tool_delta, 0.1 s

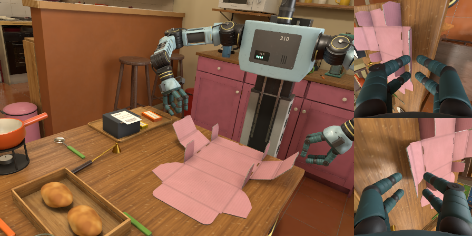R 45 391 997, 42 84 -34, 58 -54 -61, 38, tips 19 -27 131, 19 26 131, -19 27 131, -19 -26 132. L 468 397 717, -51 81 31, 66 59 -46, 9, tips 19 14 129, 19 -12 129, -19 -12 129, -19 12 129. Base. Camera 521, 4 39 92, 100 -10 0

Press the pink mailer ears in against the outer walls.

R509539505522481555510t500495500i500506500m500506500r500494500 L529466502481487504495t500497499i500506498m500506498r500494498 B500500500
